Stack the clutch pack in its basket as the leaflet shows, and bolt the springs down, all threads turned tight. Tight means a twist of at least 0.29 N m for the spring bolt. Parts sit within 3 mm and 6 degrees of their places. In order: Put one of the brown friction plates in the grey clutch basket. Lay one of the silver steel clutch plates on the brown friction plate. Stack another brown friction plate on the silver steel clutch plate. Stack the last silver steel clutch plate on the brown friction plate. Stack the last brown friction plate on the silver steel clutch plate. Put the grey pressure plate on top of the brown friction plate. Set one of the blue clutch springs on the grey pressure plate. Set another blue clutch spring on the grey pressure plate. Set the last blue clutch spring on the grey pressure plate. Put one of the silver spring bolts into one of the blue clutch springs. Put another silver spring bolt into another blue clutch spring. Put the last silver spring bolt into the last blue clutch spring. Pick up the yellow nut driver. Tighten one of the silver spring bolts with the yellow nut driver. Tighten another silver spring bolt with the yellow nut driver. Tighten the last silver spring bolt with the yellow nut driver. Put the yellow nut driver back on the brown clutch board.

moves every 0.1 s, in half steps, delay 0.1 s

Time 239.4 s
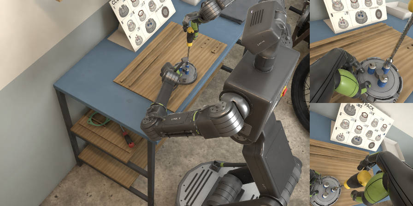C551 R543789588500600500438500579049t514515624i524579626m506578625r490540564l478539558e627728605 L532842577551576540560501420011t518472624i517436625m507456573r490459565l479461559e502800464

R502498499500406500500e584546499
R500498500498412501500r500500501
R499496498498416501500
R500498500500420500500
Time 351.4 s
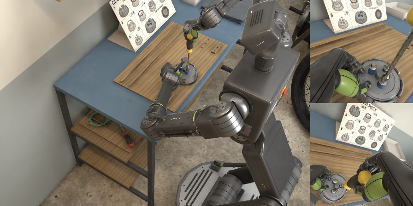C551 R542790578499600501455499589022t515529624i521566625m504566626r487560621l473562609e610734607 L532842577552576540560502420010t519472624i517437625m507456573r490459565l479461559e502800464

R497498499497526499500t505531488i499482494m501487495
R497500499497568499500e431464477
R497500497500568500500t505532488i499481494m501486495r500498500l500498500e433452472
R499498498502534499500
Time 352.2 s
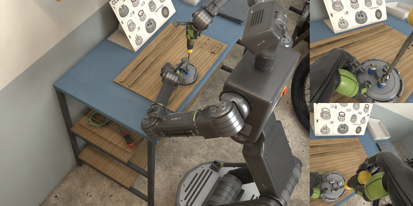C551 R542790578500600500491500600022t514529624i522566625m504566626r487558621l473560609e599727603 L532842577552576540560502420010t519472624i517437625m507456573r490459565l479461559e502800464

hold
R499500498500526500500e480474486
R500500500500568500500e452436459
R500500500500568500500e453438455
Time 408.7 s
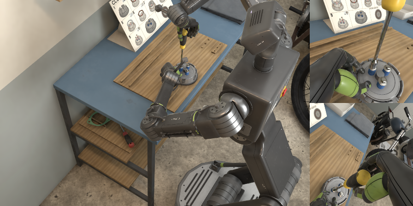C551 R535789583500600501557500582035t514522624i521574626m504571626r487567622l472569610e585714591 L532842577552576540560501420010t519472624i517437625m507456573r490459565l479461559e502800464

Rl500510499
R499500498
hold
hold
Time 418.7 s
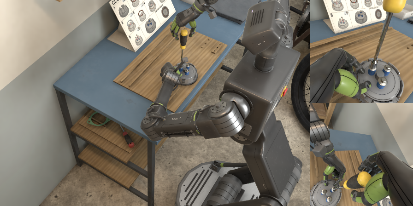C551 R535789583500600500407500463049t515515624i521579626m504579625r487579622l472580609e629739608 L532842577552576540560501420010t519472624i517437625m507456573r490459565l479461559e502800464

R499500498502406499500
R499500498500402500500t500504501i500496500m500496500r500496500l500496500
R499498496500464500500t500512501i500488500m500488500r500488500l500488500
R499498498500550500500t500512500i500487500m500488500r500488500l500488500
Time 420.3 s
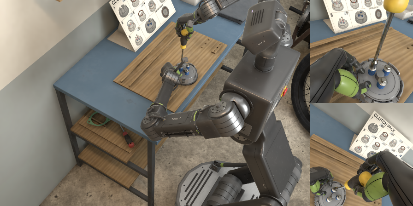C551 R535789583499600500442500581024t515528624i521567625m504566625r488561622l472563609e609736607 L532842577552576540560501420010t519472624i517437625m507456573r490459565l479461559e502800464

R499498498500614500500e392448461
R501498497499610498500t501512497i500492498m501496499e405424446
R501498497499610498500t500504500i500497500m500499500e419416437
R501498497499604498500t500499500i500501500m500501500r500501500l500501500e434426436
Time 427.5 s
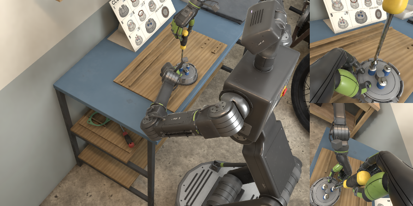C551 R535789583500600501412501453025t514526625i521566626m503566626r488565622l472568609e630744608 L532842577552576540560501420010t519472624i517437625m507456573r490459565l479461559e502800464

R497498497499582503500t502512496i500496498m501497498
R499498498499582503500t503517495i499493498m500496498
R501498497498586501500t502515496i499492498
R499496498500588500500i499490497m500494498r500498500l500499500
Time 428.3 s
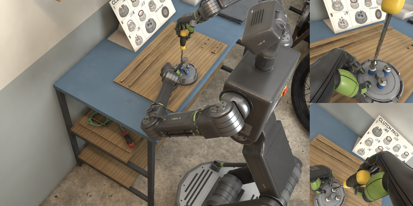C551 R535789583500600500434500575023t515528624i521567625m504566625r488561622l472563609e612737608 L532842577552576540560501420010t519472624i517437625m507456573r490459565l479461559e502800464

R499498498500612500500e390460470
R499498496499612498500e400430454
R501498497499612498500t501508498i500495499m500497499e412416441
R501498497499612498500t500501500i500500501m500500501e425418435
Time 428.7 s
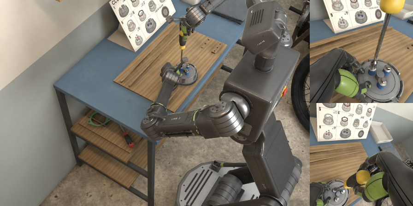C551 R535789583499600500511500599023t515528624i521567625m504566625r488561622l472563609e591725599 L532842577552576540560501420010t519472624i517437625m507456573r490459565l479461559e502800464

R502498499499588498500t500498500i500502500m500502500r500502500l500502500e445440445
R502498499499544498500t500496500i500504500m500504500r500505500l500505500
R502498499t500489500i500511499m500512499r500511500l500515500
Rt501489500i500511500r500516500l499515500
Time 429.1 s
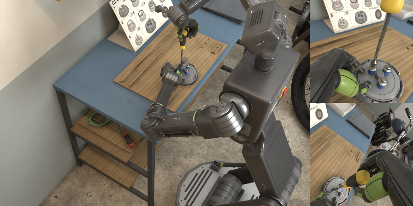C551 R535789583500600501557500582028t514525624i521570625m504568626r488563622l472565609e585717592 L532842577552576540560502420010t519472624i517437625m507456573r490459565l479461559e502800464

Ri500506500l500511500
Rt500497500m500502500
Ri500499500
R501498497500474500500
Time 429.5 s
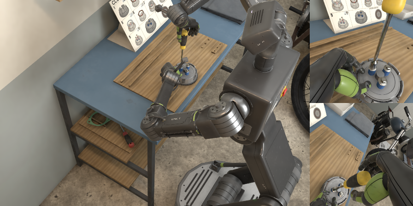C551 R535789583500600500558500582049t515515624i521579625m504578625r488578622l472580610e585717592 L532842577552576540560502420010t519472624i517437625m507456573r490459565l479461559e502800464

R502498499500432500500e536490513
R502498499502400499500
R502498499502390499500
R502498499500390500500e591512537
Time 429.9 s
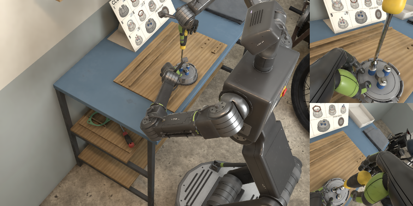C551 R535789583500600501507499600049t515515624i521579625m504578625r488579622l472581610e596716597 L532842577552576540560502420010t519472624i517437625m507456573r490459565l479461559e502800464

R501498497500390500500
R501498497500392500500
R500498500500394500500e606546527
R500498500500400500500
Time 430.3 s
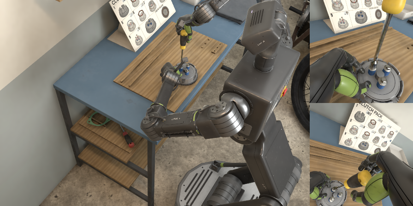C551 R535789583501600500432500573049t515515624i521579625m504578625r488579622l472581610e618723604 L532842577552576540560502420010t519472624i517437625m507456573r490459565l479461559e502800464

R500498500501410502500
R500498500500418500500e554528505
R499498498500422500500e535530505
R497496499500424500500
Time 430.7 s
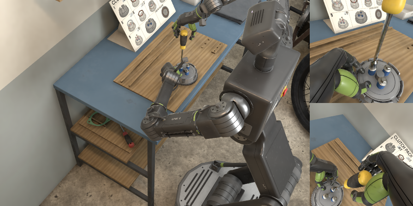C551 R535789583500600501401500515049t515515624i521579625m504578625r488579622l472581610e631731606 L532842577552576540560501420010t519472624i517437625m507456573r490459565l479461559e502800464

R498498501500424500500e505540509
R498498501500420500500e491548511
R502500499500418500500e477554512
R500498500500414500500e457544510
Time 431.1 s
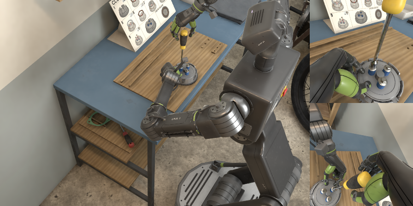C551 R535789583500600501409500458049t515515624i521579625m504578625r488579622l472581610e629740608 L532842577552576540560501420010t519472624i517437625m507456573r490459565l479461559e502800464

R499500498501402497500
R499498496500412500500t500508500i500493500m500493500r500492500l500494500
R499498496500490500500t500512500i500488500m500488500r500488500l500489500
R501500497500568500500t500512500i500488500m500488500r500487500l500489500
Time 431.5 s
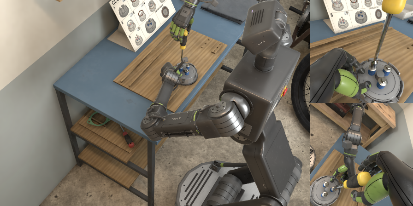C551 R535789583500600500448500415041t515519624i521575625m504575625r488574622l472577610e620744609 L532842577552576540560501420011t519472624i517438624m507456573r490459565l479461559e502800464

R504498499501594502500t500510500i500490500m500490500r500494500l500490500
R503496497501590502500t501498500i499500500m500495500r500495500
R499498496501586502500t501503499i499498499m500500499l501496500
R497498497499584503500t502511497i499495498m500500499e520482495
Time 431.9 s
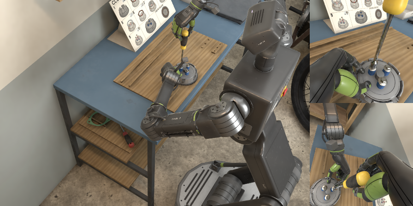C551 R535789583500600501407501464027t514524625i521567626m504564626r488564622l472565610e631743608 L532842577552576540560502420010t519472624i517437625m507456573r490459565l479461559e502800464

R499498498499582503500t502519495i500488497m500495498r500496499l500496500
R499498498498584501500m500493498
R499498496498586501500i500487497
R499498496500592500500
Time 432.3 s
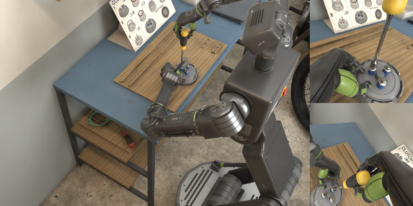C551 R535789583500600500403500525024t514526624i522567626m504564625r488560621l472561610e628739608 L532842577552576540560501420010t519472624i517437625m507456573r490459565l479461559e502800464

R499498498500602500500m501496499
R499498498500610500500
R499498498500612500500
R499498496500612500500e384464470
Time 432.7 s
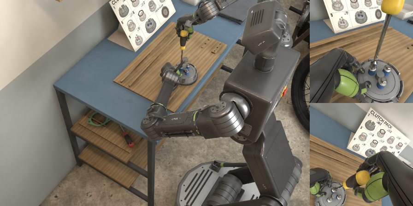C551 R535789583499600500439500579024t514526624i522567626m504564625r488560621l472561610e614735607 L532842577552576540560501420010t519472624i517437625m507456573r490459565l479461559e502800464

R499500496499612498500e396436455
R501500497499612498500t501510498i499492498m500497499e408418441
R501500497499612498500t500502500i500499500m500499500e423422436
R501498497499578498500t500498500i500502500m500502500r500502500l500502500e450452454
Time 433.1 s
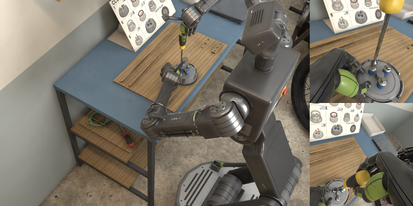C551 R535789583499600501527500596025t514526624i522567626m504564625r488559621l472561610e588719595 L532842577552576540560501420010t519472624i517437625m507456573r490459565l479461559e502800464

R501498497499492498500t500497500i500504500m500504500r500504500l500504500
R503500501499422498500t501493500i500508500m500509500r500512500l500511500
R504498501499394498500t501490500i499511500m500513500r500517500l500517500
R504496499502390499500t501493500i499507499l500515500
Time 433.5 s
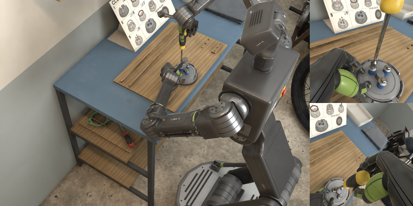C551 R535790583500600500512500599037t514520624i522574626m504571625r488568621l472569610e595718597 L532842577552576540560502420010t519472624i517437625m507456573r490459565l479461559e502800464

R501498497502388499500m500505500r500508500
R499498498500390500500e609534534
R499498498500392500500
R501498497500396500500
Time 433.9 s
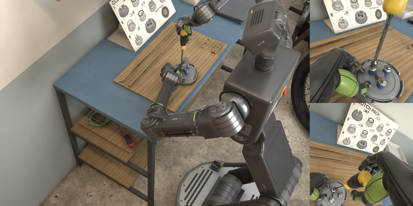C551 R535789583500600500435500576048t515515624i521579625m504578625r488579621l472581610e617725605 L532842577552576540560501420010t519472624i517437625m507456573r490459565l479461559e502800464

R502500499500406500500
R500498500500414500500i500499500e558530503
R497498499500420500500
R497498499500424500500
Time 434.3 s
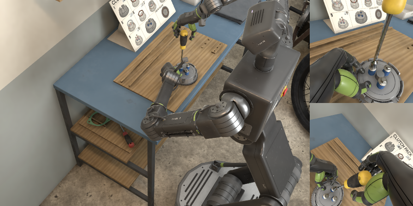C551 R535790583500600501403500524048t515515624i521579625m504578625r488579621l472581610e629731606 L532842577552576540560502420010t519472624i517437625m507456573r490459565l479461559e502800464

R498498501500424500500
R500498500500422500500e491542510
R500498500500418500500e477550512
R500500500499414498500e460550512
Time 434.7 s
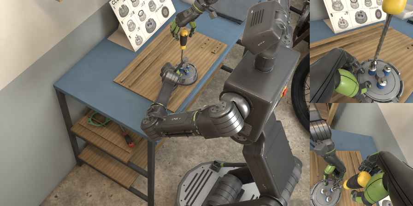C551 R535789583500600501406500467048t515515624i521578625m504578625r488579621l472581610e630737607 L532842577552576540560502420010t519472624i517437625m507456573r490459565l479461559e502800464

R499498498500404500500
R501500496500410500500t500506500i500495500m500494500r500494500l500496499
R499498496500480500500t500512500i500488500m500488500r500488500l500490499
R499498498500560500500t500512500m500488500r500488500l500489500
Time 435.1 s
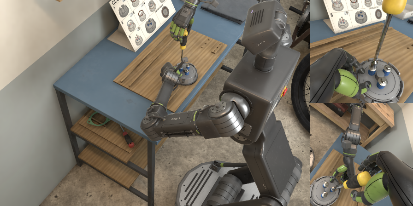C551 R535790583500600500448500415042t515518624i521575625m504575625r488576621l472578609e620744609 L532842577552576540560501420011t519472624i517437624m507456573r490459565l479461559e502800464

R504496499501592502500t500511500i500489500m500489500r500489500l500489500
R503498497501592502500t500498500i500502500m500495500r500496500l501494500
R499498498501586502500t501503499i499499500m500500499r500497500l501496500
R497498497499584503500t502512497i499496499m500500499
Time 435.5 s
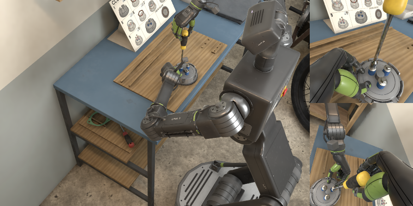C551 R535789583500600501407500463029t514523625i521569626m504565626r488564621l472566609e631743608 L532842577552576540560502420010t519472624i517437625m507456573r490459565l479461559e502800464

R499498496498582501500t502518496i499491498m500499499
R501498496498584501500t502517495i500490497m500496498
R499498498500588500500t502517496i500488497m500494498r500498500l500498500
R499498498500592500500i500487497
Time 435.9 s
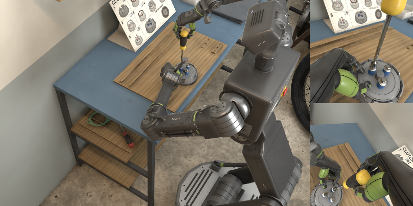C551 R535790583500600500403500524025t514527624i521570626m504566625r488563621l473565609e628741608 L532842577552576540560501420010t519472624i517437625m507456573r490459565l479461559e502800464

R497498499500600500500
R497498499500608500500i499488497e396466491
R499498498500610500500
R501498497500612500500e387468473
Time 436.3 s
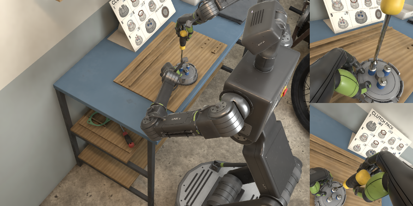C551 R535790583499600500446500584025t514527624i521569626m504565625r488561621l473563609e608735607 L532842577552576540560501420010t519472624i517437625m507456573r490459565l479461559e502800464

R501500496499612498500e395442458
R501500496499612498500t502511497i500492498m500497499e405422444
R501500497501612497500t500503500i500498500m500499500e418418435
R502498499499598498500t500498500i500502500m500502500r500502500l500502500e439430439
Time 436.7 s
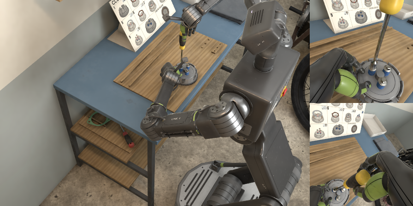C551 R535790583499600500525500597026t514526624i522569626m504565625r488561621l473563609e588721596 L532842577552576540560501420010t519472624i517437625m507456573r490459565l479461559e502800464

R502498499499558498500t500497500i500504500m500504500r500504500l500504500
Rt501494500i500507500m500508500r500509500l500509500
Rt501489500i500510500m500512500r500515500l499515500
Rt501492500i500506500m500509500r500513500l500513500
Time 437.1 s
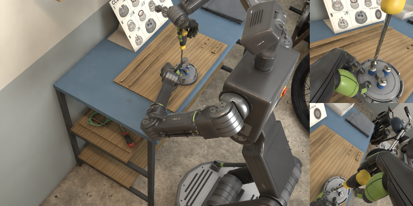C551 R535790583500600501558500582037t514521625i522575626m503571625r488568621l473570609e584717592 L532842577552576540560502420010t519472624i517437625m507456573r490459565l479461559e502800464

Ri499502500l500508500
R499498498r500503500
R499498498500486500500t501500500l500501500
R500498500500446500500e528488507
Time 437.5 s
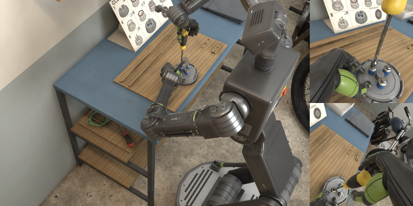C551 R535790583500600500557500582049t514515624i521579626m503578625r488578621l472580609e585717592 L532842577552576540560502420010t519472624i517437625m507456573r490459565l479461559e502800464

R502498499500408500500
R504498499500392500500
R502496499500388500500e586508536
R499498498502388499500
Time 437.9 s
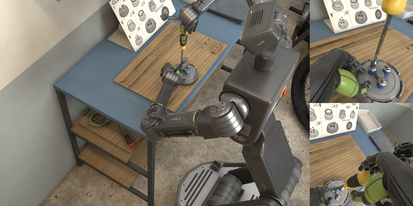C551 R535790583500600500503500600049t515515624i521579626m503578625r488578621l472581609e595716596 L532842577552576540560502420010t519472624i517437625m507456573r490459565l479461559e502800464

R499498498502390499500
R501500497500392500500e612542529
R502498499500396500500
R500496500501406502500
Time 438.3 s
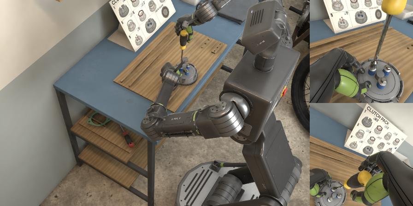C551 R535790583501600500429500570048t515515624i521579626m503578625r488579621l472581609e617722603 L532842577552576540560502420010t519472624i517437625m507456573r490459565l479461559e502800464

R500496500500418500500
R500498500499422498500e539524503
R497498499500424500500
R497498499499424503500e511538509
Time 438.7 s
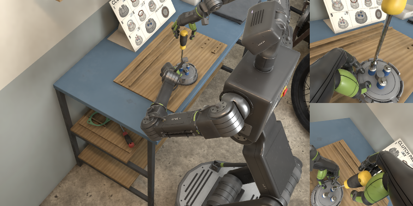C551 R535789583501600501400501505048t515515624i521579626m503578625r488579621l472581609e631730605 L532842577552576540560501420010t519472624i517437625m507456573r490459565l479461559e502800464

R500498500500422500500e496556514
R501500502500418500500e479556513
R500500500500414500500e460550512
R499498498502406499500
